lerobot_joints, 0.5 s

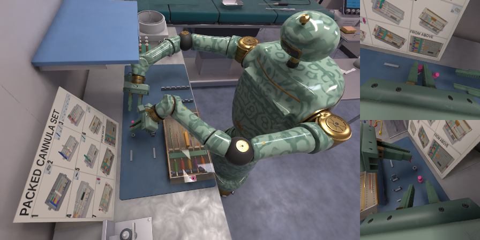R joints 91 45 -84 73 -75 57 -66, 669 -198 81, 35 68 -64, 89 -46 0, 30. L joints 94 -3 -88 63 59 -74 -94, 697 -90 93, 75 -16 -65, -21 -98 0, 11. Torso joints 255. Base. Camera 698 327 727, -27 -51 -82, -93 36 9
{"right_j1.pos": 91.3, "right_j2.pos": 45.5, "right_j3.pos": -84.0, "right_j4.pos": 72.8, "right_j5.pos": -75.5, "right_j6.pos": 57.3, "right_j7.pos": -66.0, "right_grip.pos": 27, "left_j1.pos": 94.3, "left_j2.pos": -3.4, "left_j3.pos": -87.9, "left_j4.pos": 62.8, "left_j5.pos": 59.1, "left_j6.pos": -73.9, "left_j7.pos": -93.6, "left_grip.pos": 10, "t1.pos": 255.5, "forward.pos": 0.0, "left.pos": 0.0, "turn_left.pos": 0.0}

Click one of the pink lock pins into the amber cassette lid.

{"right_j1.pos": 91.4, "right_j2.pos": 45.6, "right_j3.pos": -84.0, "right_j4.pos": 72.9, "right_j5.pos": -75.5, "right_j6.pos": 57.3, "right_j7.pos": -65.8, "right_grip.pos": 27, "left_j1.pos": 96.3, "left_j2.pos": 17.5, "left_j3.pos": -89.0, "left_j4.pos": 96.1, "left_j5.pos": 62.7, "left_j6.pos": -87.2, "left_j7.pos": -79.1, "left_grip.pos": 0, "t1.pos": 254.6, "forward.pos": -0.1, "left.pos": 0.0, "turn_left.pos": 0.0}
